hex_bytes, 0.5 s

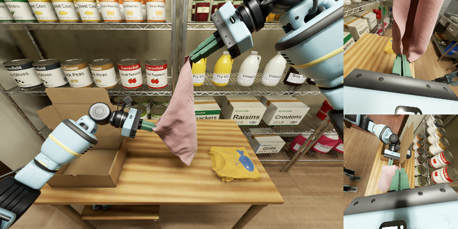R 64 83 381, -76 62 19, -23 -53 82, 2. L -58 352 390, 94 35 2, 0 5 -100, 2. Base. Head 0 36. Camera 1441, 0 59 81, 100 0 0

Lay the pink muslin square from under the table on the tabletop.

75A7CA8298FC70146EFE981C7D770783F686846FFF800800800800800
